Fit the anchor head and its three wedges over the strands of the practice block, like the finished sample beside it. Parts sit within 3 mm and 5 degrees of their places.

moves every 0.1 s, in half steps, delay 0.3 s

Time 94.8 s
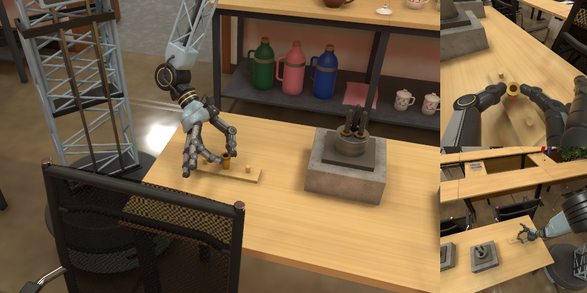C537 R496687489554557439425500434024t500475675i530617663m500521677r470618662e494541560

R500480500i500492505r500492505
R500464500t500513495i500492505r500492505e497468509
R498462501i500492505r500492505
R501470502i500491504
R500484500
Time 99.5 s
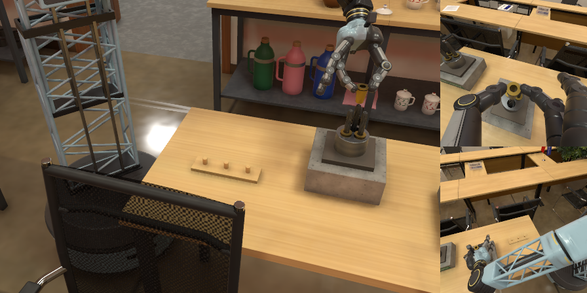C537 R584631488497558419400497502024t500475675i530595676m500522677r470599675e495528577

R500544500
R500558500
R498570501
R498568501e511556503
R497564499e510556505
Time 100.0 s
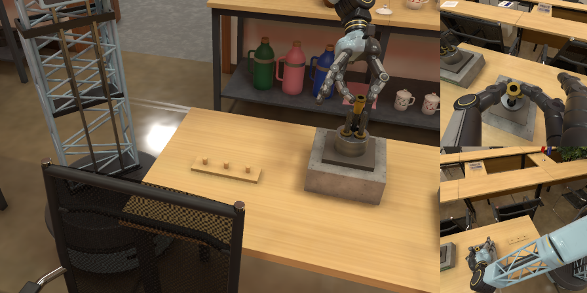C537 R584641488497559419400497502024t500475675i530595676m500522677r470599675e496534575

R499556498
R499540498
R499524498
R497512499
hold
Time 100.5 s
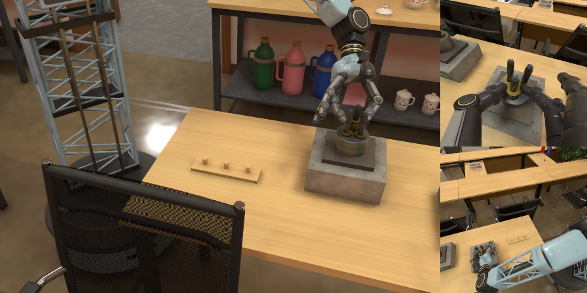C537 R584658488496559419400497502023t500475675i530595676m500522677r470599675e498549575

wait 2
Rt500512496i500499501m500484495r500500499
Rt500505498i500500501m500493498r500500499
Rt500499500i500500499m500500501r500501500
Ri500500499m500501500r500501500
hold
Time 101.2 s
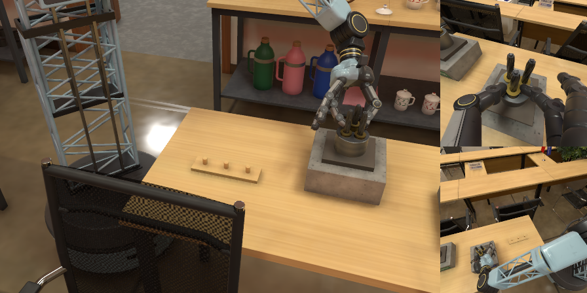C537 R584659488497559419400497502023t500475675i530595676m500521677r470598675e498550575

Rt500500499i500501500m500502500
Rt500498500i500502499m500504501r500501499
Rt500497500m500505501
Rt500497500m500506501
Rt500497500i500501500m500507501r500501500
Rm500507501
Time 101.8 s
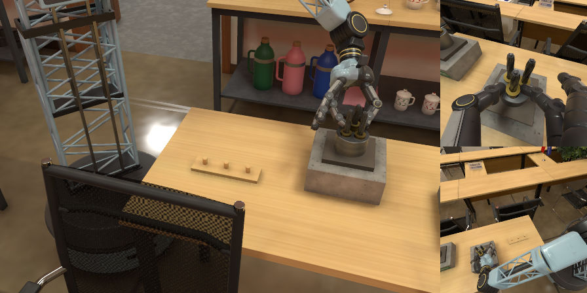C537 R584659488497559419400497502027t500472675i530596675m500522676r470599675e498550575

Rt500498500
Rm500507502
Rt500501500
hold
R499500496t500499500i500505498m500510502r500504497
R499480496t500495501i500516491m500516503r500513492
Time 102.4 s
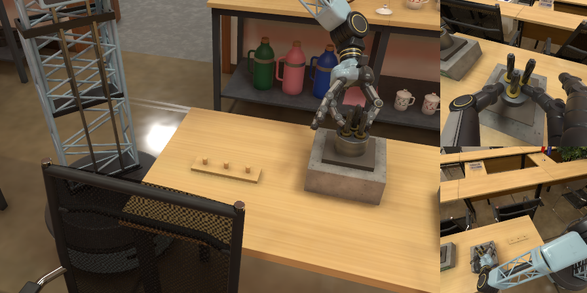C537 R584659488497559419400497502033t500469675i530597675m500525676r470601674e498550575

R497454499t500491501i500520488m500521503r500515491
R499426511t500488500i500518488m500518501r500514490
R500412534t500487500i500512491m500508499r500508494
R502408554i500507494m500502499r500506495e493422538
R502414565i500504496
R502428565m500499500r500505496
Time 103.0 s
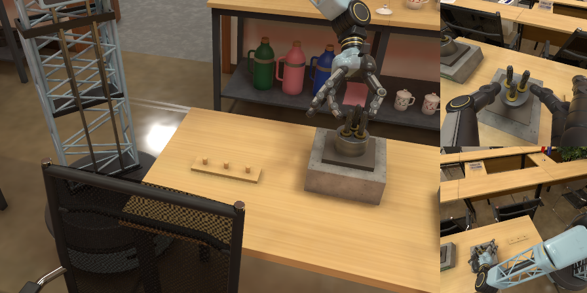C537 R584649489497559419400497501063t500460676i530619662m500546679r470615665e497543576

R502440558i500502499r500505496
R502458546r500505496
R500470534t500499500r500504496
R499484517
Rr500503497
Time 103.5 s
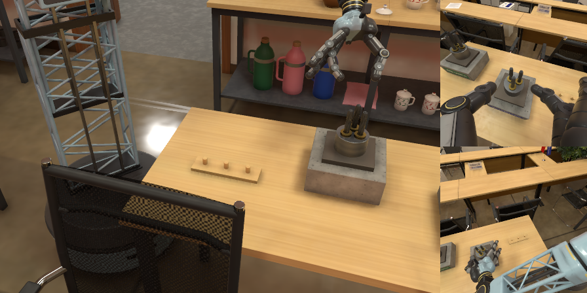C537 R585629506497559419400497501070t500453676i530625656m500546678r470622660e494523586

Rr500505496
hold
Rr500503497
hold
hold
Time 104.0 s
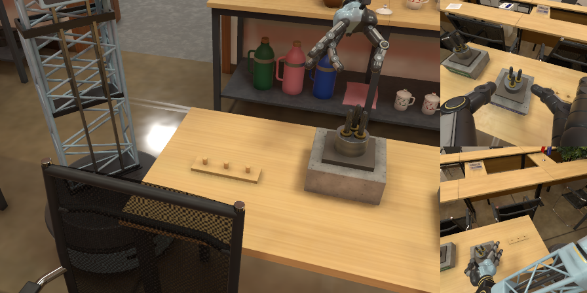C537 R585627508497559419400497502070t500453676i530625657m500546678r470623658e494521587

hold
hold
hold
hold
hold
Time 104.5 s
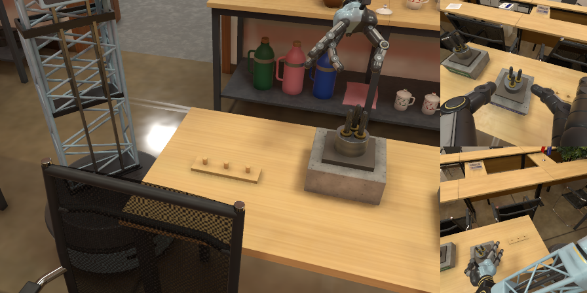C537 R585627508497559419400497502070t500453676i530625657m500546678r470625657e494522587

hold
hold
hold
